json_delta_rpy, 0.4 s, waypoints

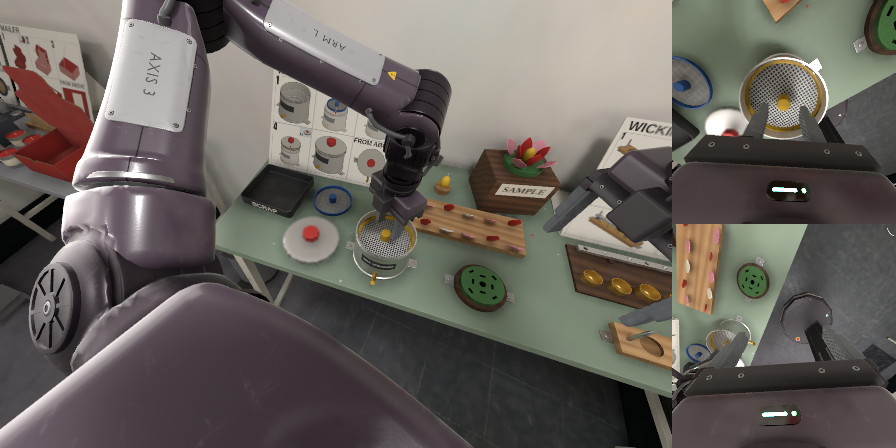R 413 -82 317, -1 0 -100, -64 -77 0, 110. L 453 186 126, 0 0 -100, -33 -94 0, 44. Camera 113 49 581, 47 40 -79, 64 -77 0

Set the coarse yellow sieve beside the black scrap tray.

{"right": {"position": {"x": 0.8, "y": 0.0, "z": -0.3}}, "left": {"position": {"x": 1.6, "y": 2.2, "z": -36.8}}}
